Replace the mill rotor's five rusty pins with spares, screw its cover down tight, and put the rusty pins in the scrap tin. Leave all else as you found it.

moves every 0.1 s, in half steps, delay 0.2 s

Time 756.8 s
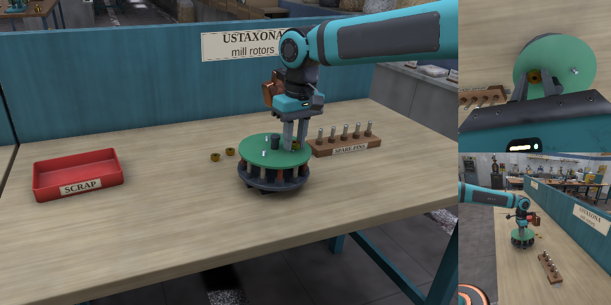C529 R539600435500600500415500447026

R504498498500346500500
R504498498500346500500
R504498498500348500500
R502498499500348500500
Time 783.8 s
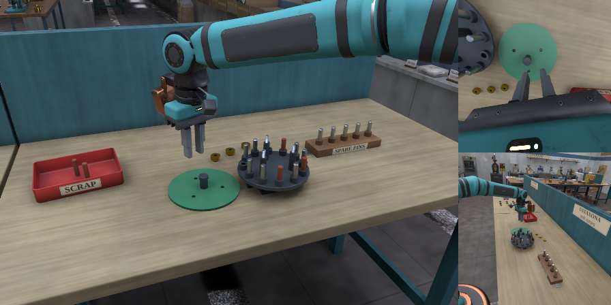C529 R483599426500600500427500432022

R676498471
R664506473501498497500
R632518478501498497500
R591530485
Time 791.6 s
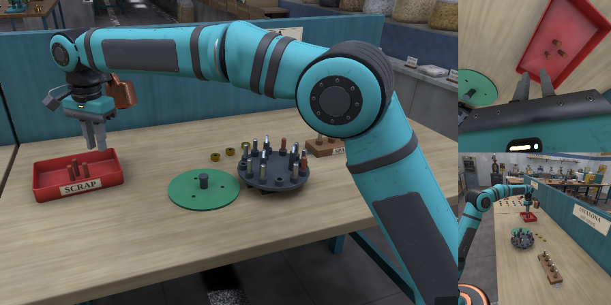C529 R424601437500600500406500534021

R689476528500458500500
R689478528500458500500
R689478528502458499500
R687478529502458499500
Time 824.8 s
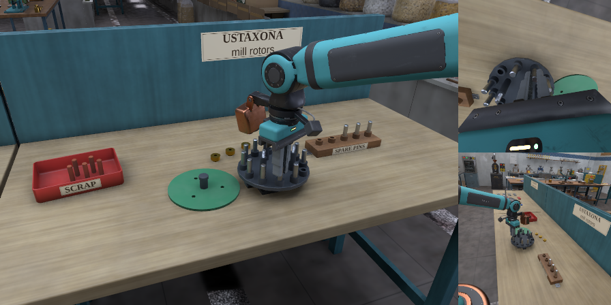C529 R529607419500600500429500429010

hold
hold
hold
R501494497
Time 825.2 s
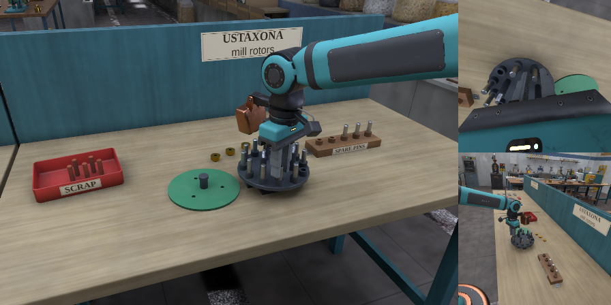C529 R529607419500600500429500430022

R501472497
R505444502
R519422520501502502500
R540414543501504502500
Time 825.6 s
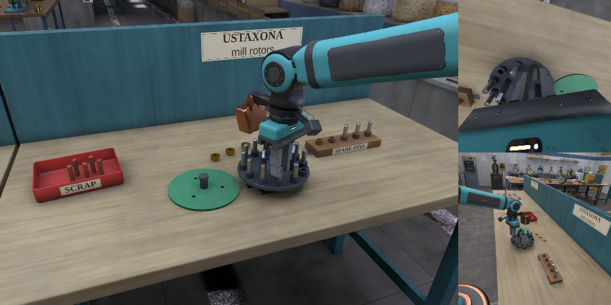C529 R529606419500600500429500430022

R567432576500506500500
R593456603500508500500
R607484623502508499500
R615504630502508499500
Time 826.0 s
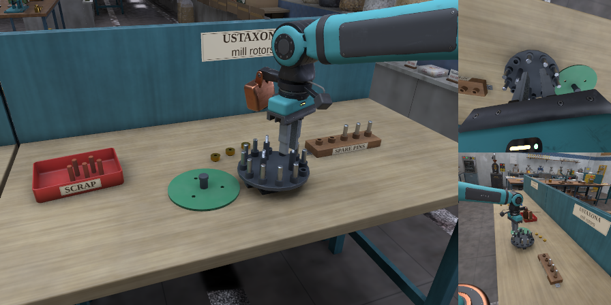C529 R535594425499600500427499431022

R619516633502508499500
R619524633501508497500
R619530633501508497500
R619530633501508497500
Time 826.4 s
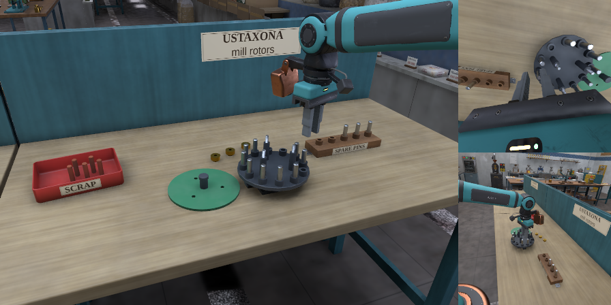C529 R552594445499600500425499434022

R619532633502508499500
R618534631502508499500
R609534622502508499500
R596536606502508499500
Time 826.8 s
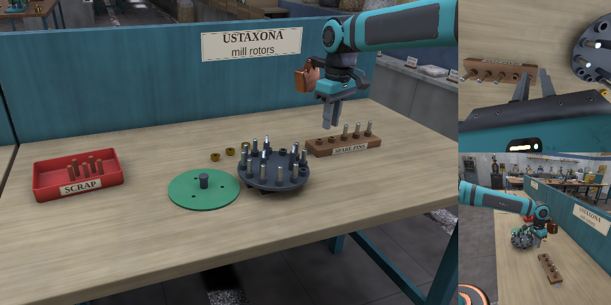C529 R570599466499600500422499438022

R571536578
R548538550
R523538524
R512538510
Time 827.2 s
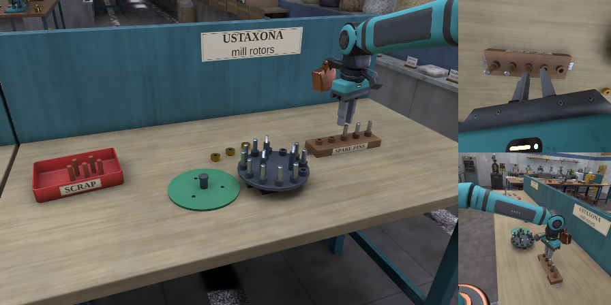C529 R584605482499600500419499441022

R504528503
R502518499
hold
hold
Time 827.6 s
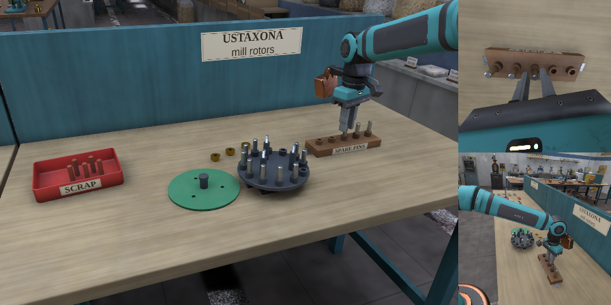C529 R586610484500600500419500441022

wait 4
R498496496
hold
hold
R498498496500500500478
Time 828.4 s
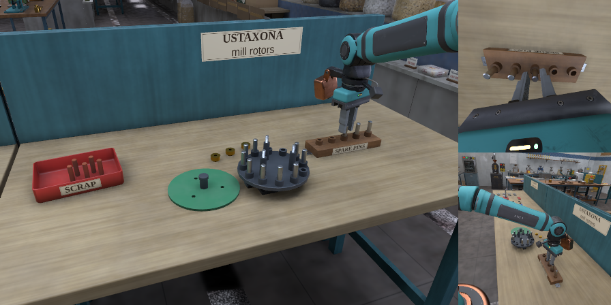C529 R586611484500600500419500441022

R501498497
hold
hold
R501484497
R498460496
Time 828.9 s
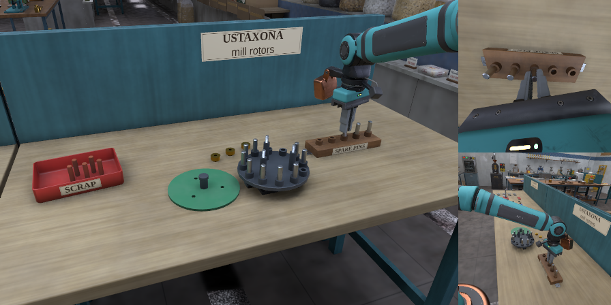C529 R585611484500600500419500441010

R489438483
R470426459
R447432426
R424446395
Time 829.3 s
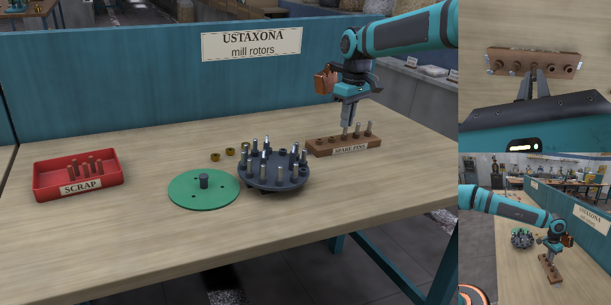C529 R585606483500600500419500441010

R406462373
R398478361
R396486356
R395494354
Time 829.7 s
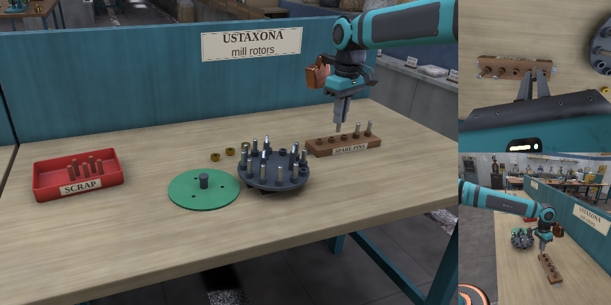C529 R575598471500600501419500441010

R395498354
R396502357
R405506371
R423510391
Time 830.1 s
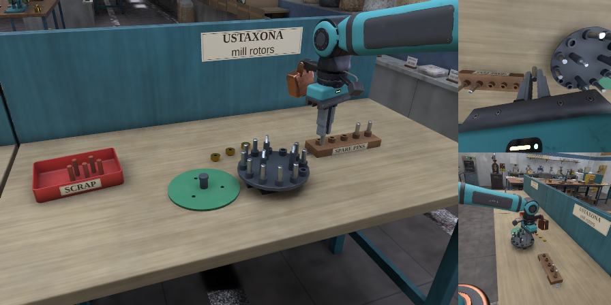C529 R557597446500600501419501441010

R445516422
R468526454
R485526479
R496522493
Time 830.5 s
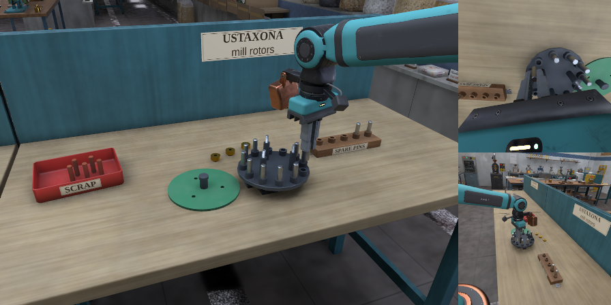C529 R545599430500600501419501441010

R501512497
R502506499
hold
hold
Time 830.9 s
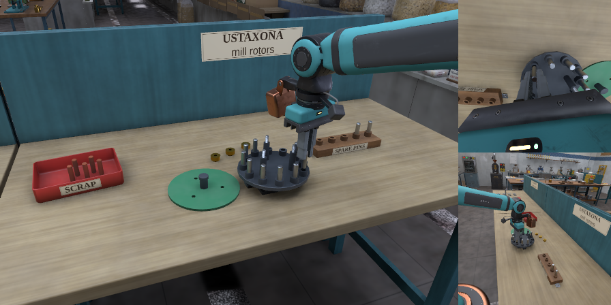C529 R544602429500600500419500441010

hold
R501498497
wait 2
R502506499
R500516500
R500524500
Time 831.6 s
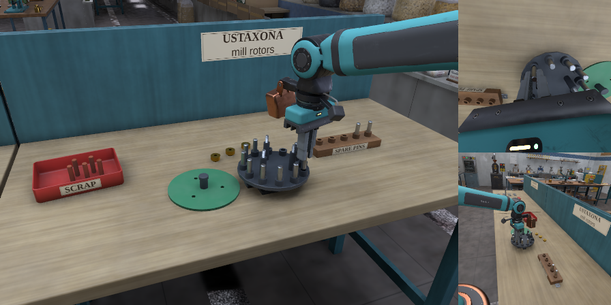C529 R544603429500600500419500441010

R500524500
R501518497
R501510497
hold
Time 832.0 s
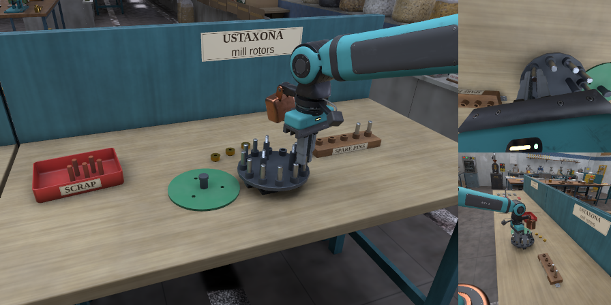C529 R544606429500600500419500441010

hold
hold
R501498497500500500512
hold
hold
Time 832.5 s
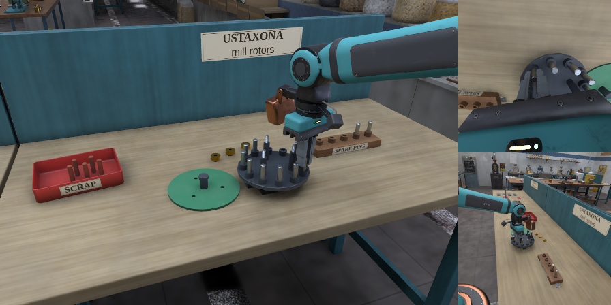C529 R544607429500600500419500441010

hold
R500494500
R500476500
R504456503500502500500
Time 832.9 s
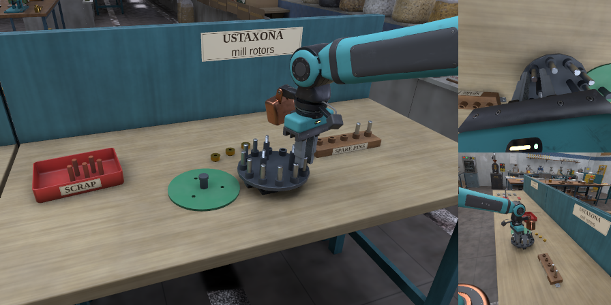C529 R544607429500600500419500441022

R521446519500504500500
R542450544500508500500
R571464578500512500500
R594480607500516500500
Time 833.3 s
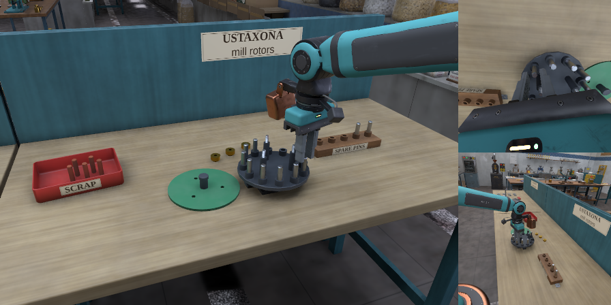C529 R545603429500600500419500442022

R611490626500518500500
R621498634500520500500
R626502638502520499500
R627506640501522497500
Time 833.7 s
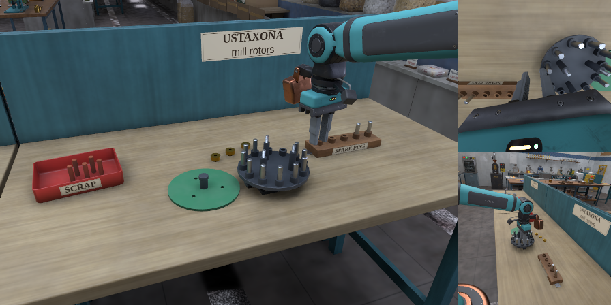C529 R557599443500600500415499447022

R627510640501520497500
R626514638501520497500
R620520630502520499500
R608526616502518499500
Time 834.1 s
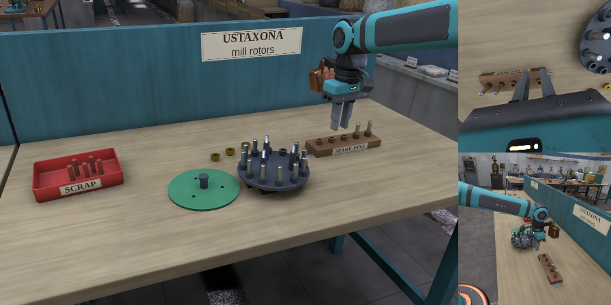C529 R575599465499600499410499457022

R580534587502514499500
R550540555
R525542528
R512540510502502499500
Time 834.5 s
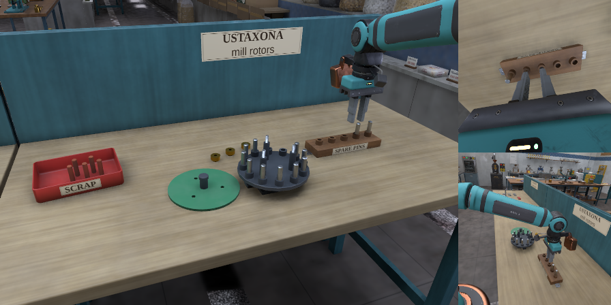C529 R592603483499600499406499466022

R505530502
R502520499
hold
hold
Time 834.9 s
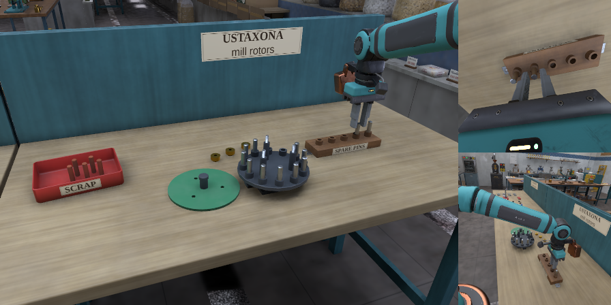C529 R595609487500600500405500468022

hold
hold
R499498498500500500478
hold
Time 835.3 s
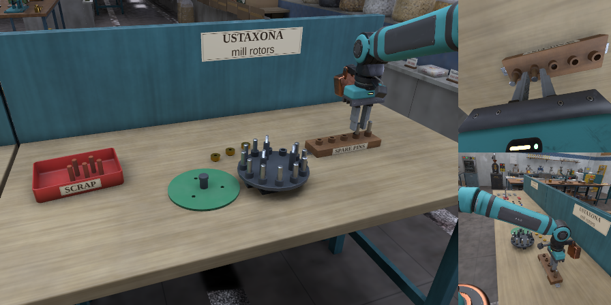C529 R596611487500600500405500468022

hold
hold
R501492497
R498470496
R492446493
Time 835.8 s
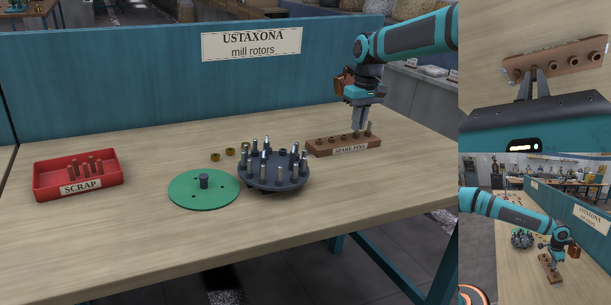C529 R595611487500600500405500468010

R463428480
R426426464
R385438446500500500500
R356454432
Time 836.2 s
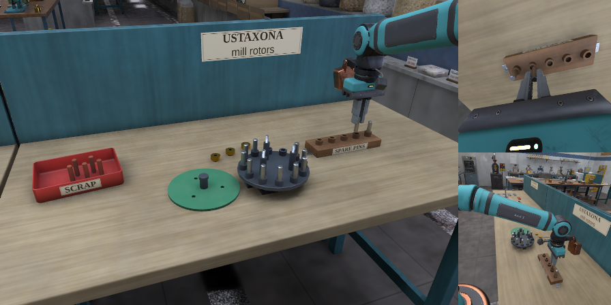C529 R593604486500600500405500468010

R338472423
R329484419
R328490417
R326496418
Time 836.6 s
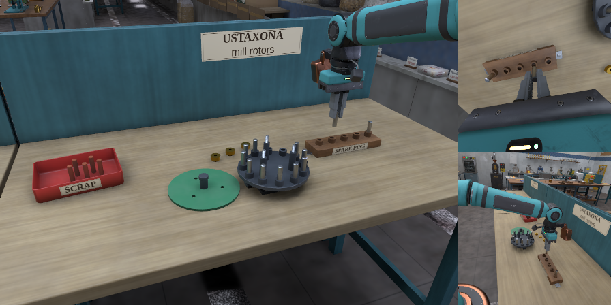C529 R572598477501600500405501468010

R328500417
R331502419
R352508429
R379512442
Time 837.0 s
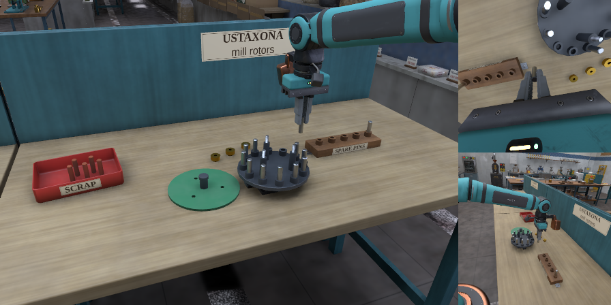C529 R545597465501600500405501468010

R422522461
R458528479
R484524490
R496518496
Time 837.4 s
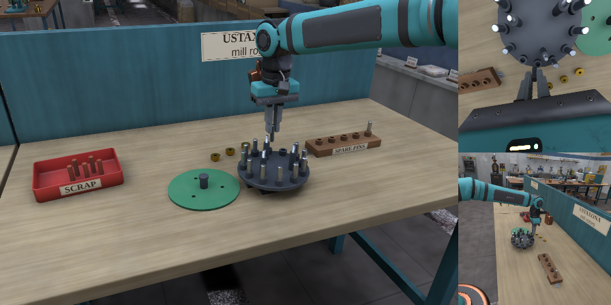C529 R527599456501600500405501468010

hold
hold
R500500500
hold
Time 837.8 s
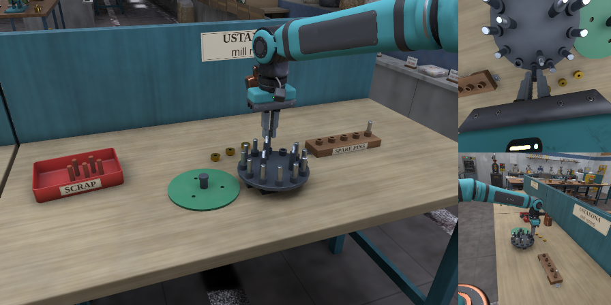C529 R526603456500600500405500468010

hold
R501498497
hold
R503498496
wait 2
R502500499
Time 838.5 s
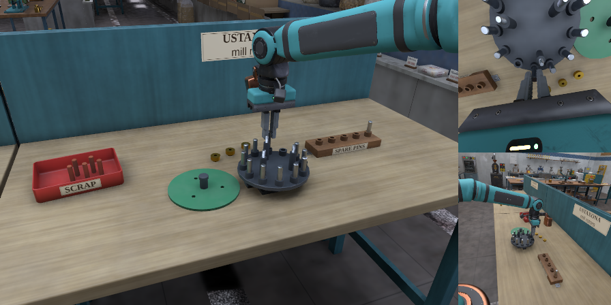C529 R526603456500600500405500468010

R502504499
R502510499
R501516497
R501520497
R501520497
